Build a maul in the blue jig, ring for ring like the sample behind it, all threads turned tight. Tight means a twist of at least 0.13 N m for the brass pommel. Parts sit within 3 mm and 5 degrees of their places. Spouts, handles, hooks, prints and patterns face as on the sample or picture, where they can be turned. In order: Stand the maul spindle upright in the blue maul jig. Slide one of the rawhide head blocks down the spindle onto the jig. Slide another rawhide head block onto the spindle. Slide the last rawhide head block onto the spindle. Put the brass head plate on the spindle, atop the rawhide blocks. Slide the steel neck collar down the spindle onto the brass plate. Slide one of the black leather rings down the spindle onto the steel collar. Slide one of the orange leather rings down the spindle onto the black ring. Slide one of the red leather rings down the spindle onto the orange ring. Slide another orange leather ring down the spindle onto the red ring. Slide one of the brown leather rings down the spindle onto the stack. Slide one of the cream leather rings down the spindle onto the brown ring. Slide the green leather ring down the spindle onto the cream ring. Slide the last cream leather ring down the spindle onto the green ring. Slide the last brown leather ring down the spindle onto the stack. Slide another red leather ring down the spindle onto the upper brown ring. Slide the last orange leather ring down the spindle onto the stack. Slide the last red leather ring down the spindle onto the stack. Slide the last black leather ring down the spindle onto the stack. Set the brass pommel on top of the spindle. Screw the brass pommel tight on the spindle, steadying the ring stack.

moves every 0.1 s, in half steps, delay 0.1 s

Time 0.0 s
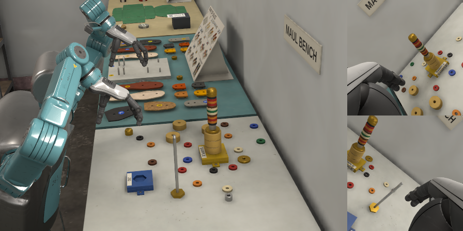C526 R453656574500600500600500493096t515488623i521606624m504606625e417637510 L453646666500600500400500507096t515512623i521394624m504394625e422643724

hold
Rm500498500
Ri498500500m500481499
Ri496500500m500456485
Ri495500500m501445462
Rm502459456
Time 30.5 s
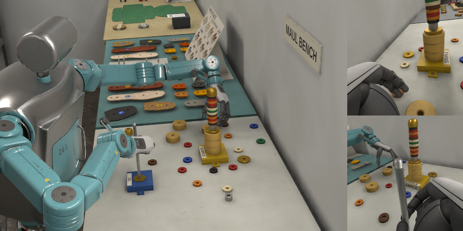C526 R461696597474570566594503534000t518535606i519553608m507545563e428669488 L526713682462587467434500575066t515494624i521413626m504413625e461674709

Rt500499500i500501500 L488532490t500495500i500505500m500505500
Rt500498500i500501500 L493520493t500495500i500505500m500505500
R500502498t500497501i500502500 Lt500496500i500505500m500505500
R505500481t499493500i499509499m500499503 L498502500t500496500i500505500m500505500
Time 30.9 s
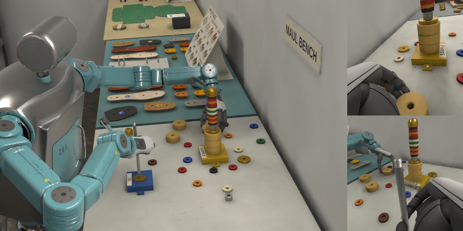C526 R461696597474571566594503534002t518533606i519555608m507545563e428669488 L524720680462587467434500575053t515487624i521419626m504419625e458677710

R516498459t499489501i498517499m500499507 Lt500501500i500500499m500505500
R533500447498500498500t498490499i498518499m499498507 Lt500498500i500502500m500501500
R549506446496502499500t499492500i499511500m499500506e481476481 Lt500490499i500505499m500502499
R570514454493502497500t499497500i499504500m499500505e499482496 Lt501483498i500510499m500503499
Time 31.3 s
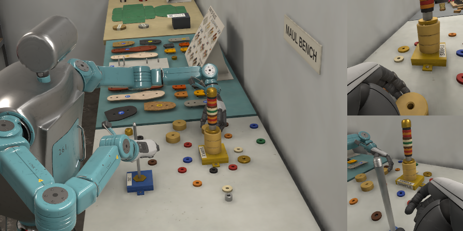C526 R464696592474571566594503534016t517524607i517567608m507544568e424667484 L523720680462587467434500575051t515487624i521421625m504422625e458677711

R589520461491502495500t500499500e518492512 L500498498t501482498i500511499m500505499
R596524466491502495500i500499500m500500502e527500520 L497482494t501482497i499512498m500507499
R598524468489502494500e530502526 L492462487
R596522468489502494500e533504530 L479446467
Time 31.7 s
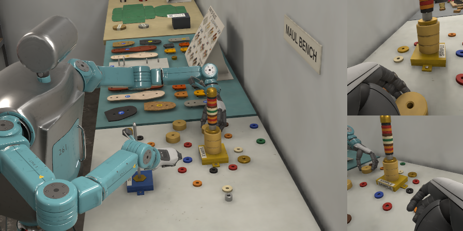C526 R483700581477575562595502532024t516520606i516574607m506543574e427664485 L523719680462587467434500575048t515484624i521421625m504422625e457677711

R596522468489504494500e533506534 L466442448500502500500
R596524466489504494500e536508537 L458444431
R596524466489504494500e536508541 L450444422498502500500
R596526468489504494500e539510549 L448444419498502500500
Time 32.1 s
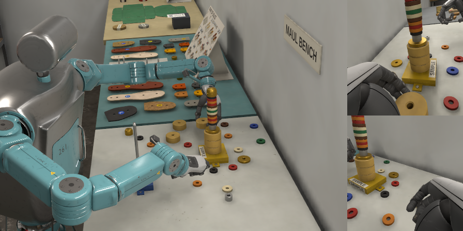C526 R503706574481581556595501531024t516520606i517573607m506543574e434666492 L517707670462587468435499576047t515484624i521422625m504422625e452674717

R596526468491502493500e541510557 L448442419498502500500
R587528471491502495500 L448444419498502500500
R574530477491504495500 L448444419498504500500
R553534488493504495500 L450444418
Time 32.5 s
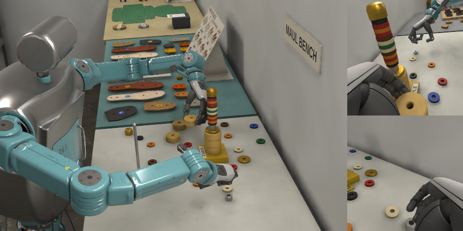C526 R521711568484584552595499530024t516520606i517573607m506543574e443668504 L507697655462587468436500577047t515484624i521422625m504422625e449671720

R532532495495502497500 L450444418
R514520498 L448444419498502502500
R504508499 L448444419
L448446419500502500500e540490468
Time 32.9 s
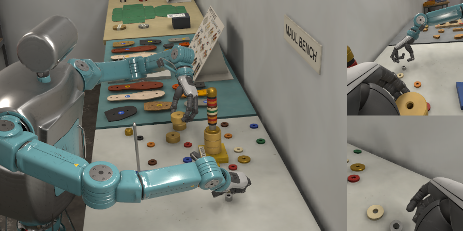C526 R531717566487586549596499529024t516520606i517573607m506543574e446671513 L496685637461587469437500578047t515484624i521422625m504422625e453670717

L448446419500502500500
L448446419498504500500
L448448421
L452452430
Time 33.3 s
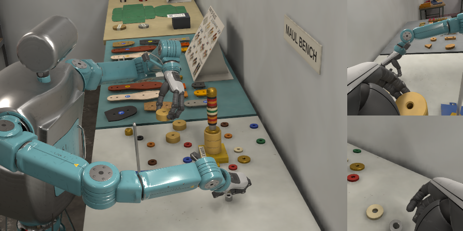C526 R531718566487587548596499528024t516520606i517573607m506543574e446671513 L483671617460587470439500579047t515484624i521422625m504422625e463668708

L455460440
L463472453
L469480466
L481488482500502500500
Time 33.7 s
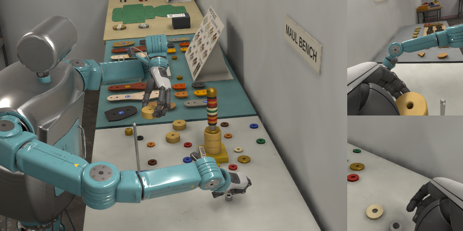C526 R531717565487587548596498528024t516520606i517573607m506543574e446671513 L474663604460587470439500579047t515484624i521422625m504422625e472664698

hold
L500500500
hold
Le497494507
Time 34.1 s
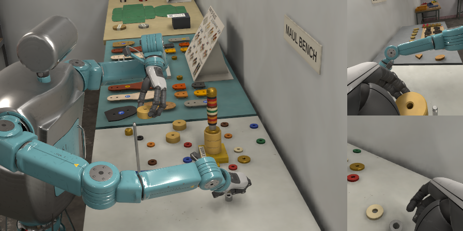C526 R531717566487587548596498528024t516520606i517573607m506543574e446671513 L471662602460587470440500580047t515484624i521422625m504422625e473663695

Le494476517
Le490458528
Le486450530
Le485450524
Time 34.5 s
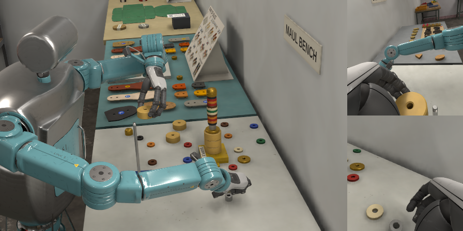C526 R531718566487587548596499528024t516520606i517573607m506543574e446671512 L471662602460587470440500580047t515484624i521422625m504422625e472658698

Le485452522
Le485454520
Le484454516
Le486462514
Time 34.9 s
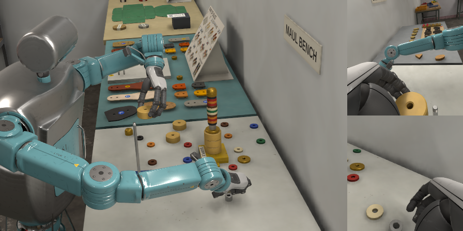C526 R531718566487586548596499528024t516520606i517573607m506543574e446671513 L471662602460587470440500580047t515484624i521422625m504422625e469648703

hold
hold
hold
hold
L486500490
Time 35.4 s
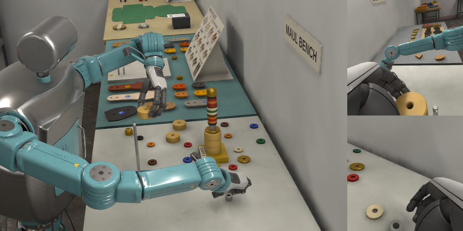C526 R531718566487586548596499528024t516520606i517573607m506543574e446671513 L471662602460587470440500580047t515484624i521422625m504422625e467643705

L473500480
L466500475
L466500475
L473500482
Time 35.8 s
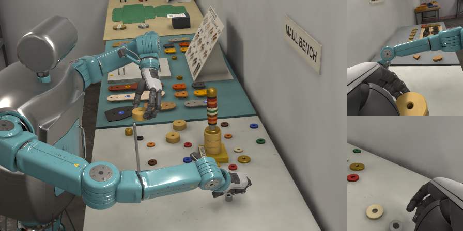C526 R531717565487587548596498528024t516520606i517573607m506543574e446671513 L467662599460587470440500580047t515484624i521422625m504422625e469642703

L482502488
L493506495
L498512498
L500518500
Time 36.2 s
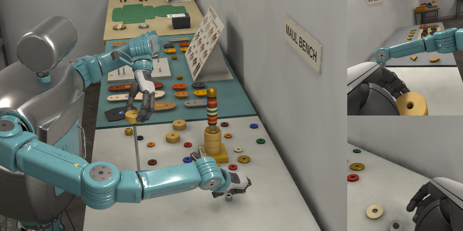C526 R531717565487587548596498528024t516520606i517573607m506543574e446671513 L463662596460587470440500580047t515484624i521422625m504422625e470641700

L500526500e497504507
L500548500
L500572500
L500592500t500482497i500511499
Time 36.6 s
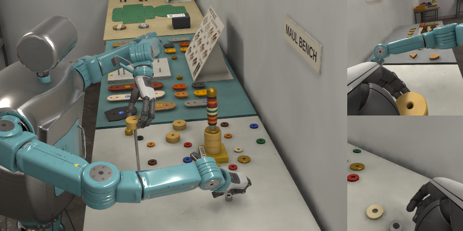C526 R531717566487587548596498528024t516520606i517573607m506543574e446671513 L462667596460587470440500580047t515484624i521422625m504422625e470643701

L500604500
L500608500
L500610500
L500610500e494552501
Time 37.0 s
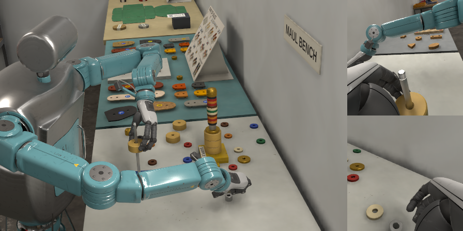C526 R531717566487587548596498528024t516520606i517573607m506543574e446671512 L462690596460587470440500580047t515484624i521422625m504422625e469654703

L500604500e494548499
L500578500e496538499
L502550500
L502524500
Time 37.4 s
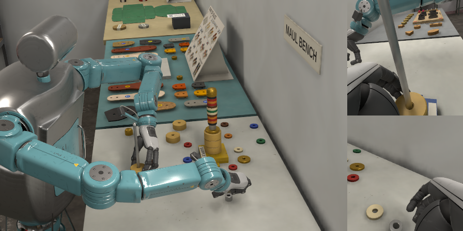C526 R531718566487586548596499528024t516520606i517573607m506543574e446671513 L462711596460587470440500580047t514484624i521422625m504422625e468665703

L500506500
hold
hold
Lt501491499i500506499m500503499
L500498500t500499500i500500501m500501500
